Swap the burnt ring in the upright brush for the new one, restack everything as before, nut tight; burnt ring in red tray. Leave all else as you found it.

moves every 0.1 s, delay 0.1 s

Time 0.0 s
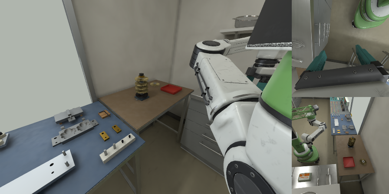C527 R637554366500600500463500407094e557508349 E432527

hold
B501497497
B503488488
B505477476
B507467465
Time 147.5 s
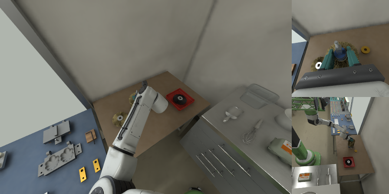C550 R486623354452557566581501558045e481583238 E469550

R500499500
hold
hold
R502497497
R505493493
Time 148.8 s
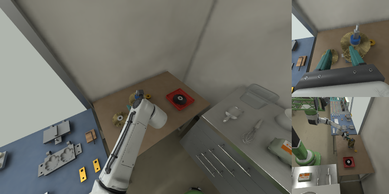C550 R480620333452557567581501558056e479579218 E469550

R466529478e504494473
R469536487e504501486
R473541496e504507499
R476541502e505511507
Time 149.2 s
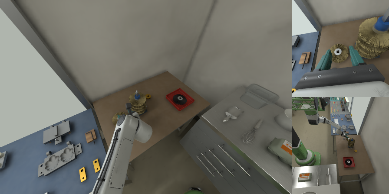C550 R466634325452557566581501558056e481577206 E469550

R482535504
R488525503
R493513502
R497504501
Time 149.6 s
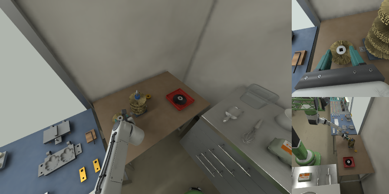C550 R459647327452557566581501558056e483581210 E469550

hold
hold
hold
R500500500
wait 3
R498503503
R496507507501500499500
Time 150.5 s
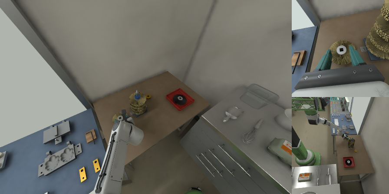C550 R459648327452557566581501558056e483581210 E469550

R493513512
R491516514500500500460
R492515512500500500460
R495510509500500500460
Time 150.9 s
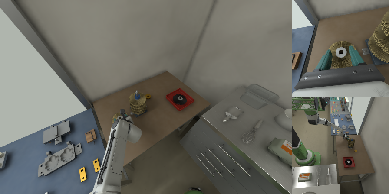C550 R456653331452557567581500558056e483583216 E469550

R497505505
R499501501500500500460
R500500500500500500460
hold
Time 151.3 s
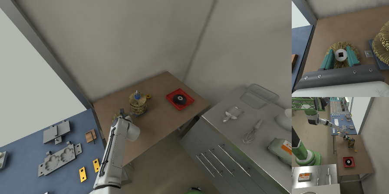C550 R454656334452557567581500558040e483584219 E469550

hold
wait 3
R500492500
R501483500
R501469500e491486494
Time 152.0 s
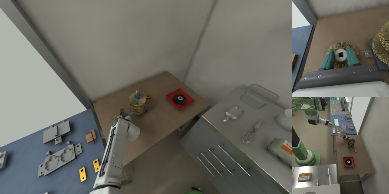C550 R454655334453557567581500558039e482584219 E469550

R502457501e488480493
R505449503e486475495
R508447505e486474498
R509447506e486474500
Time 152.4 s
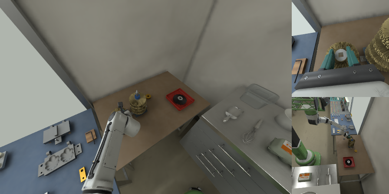C550 R455638334452557567581500558039e477575217 E469550

R509446507e487474502
R509446507
R511447507
R517451511500501500500
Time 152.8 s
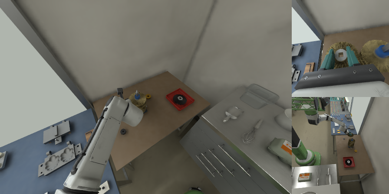C550 R459615337452557567581500558039e472564218 E469550

R523456515
R530467520
R536479524
R539493526e503510541
